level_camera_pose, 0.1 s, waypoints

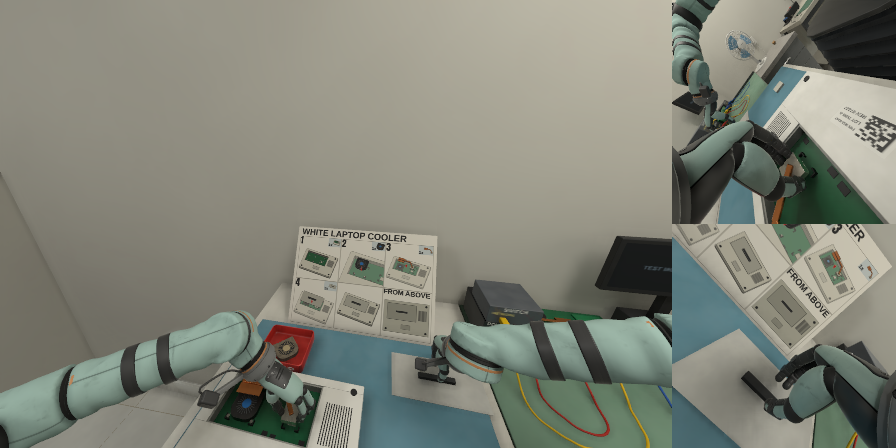R 224 493 375, 0 100 1, 22 -1 98, 24, tips 13 21 104, 18 58 105, 3 57 105. L -90 496 293, 3 100 7, -98 2 21, 24, tips 14 -18 105, 18 -55 106, 4 -55 105. Base. Camera 541, 0 35 94, 100 1 0
R556623344500600501522499598024t500500500i500500500m500500500 L477624323503600507402502521024t500500500i500500500m500500500 B500500500

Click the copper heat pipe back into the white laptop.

R556623344500600502521498598024m500501500 L478626323501600505403500523010t502476493i499516495m500507497 B501500500
